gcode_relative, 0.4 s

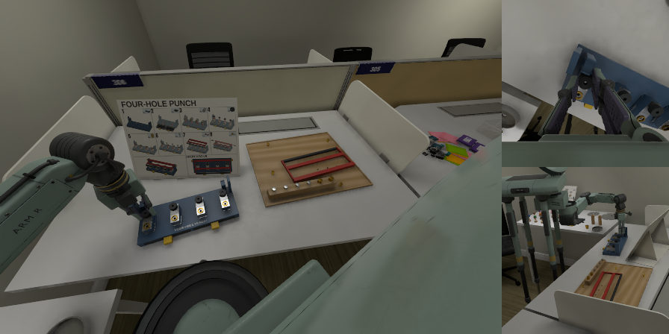R 598 106 75, 1 1 -100, 18 -98 -1, 22. Base. Head -32 48. Camera 223 -42 542, 57 -36 -74, -53 -85 0

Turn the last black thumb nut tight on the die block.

G91 G1 X-0.5 Y0.0 Z0.0 A-0.2 B0.2 C-12.9 S14.5
